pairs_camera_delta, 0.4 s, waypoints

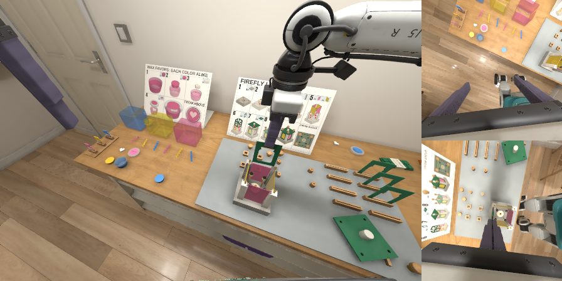R 170 4 403, 7 71 70, -33 68 -65, 1. L -300 -24 218, 0 70 71, 98 -16 15, 128. Base. Camera 542, 0 -70 -72

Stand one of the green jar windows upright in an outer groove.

R: position x=-2 y=+2 z=+5 rotation rx=-0.5 ry=+0.0 rz=+0.7 grip=-1 | L: position x=+0 y=+0 z=+0 rotation rx=+0.0 ry=+0.4 rz=+0.3 | base forward=+0 left=+0 turn_left=+0.0
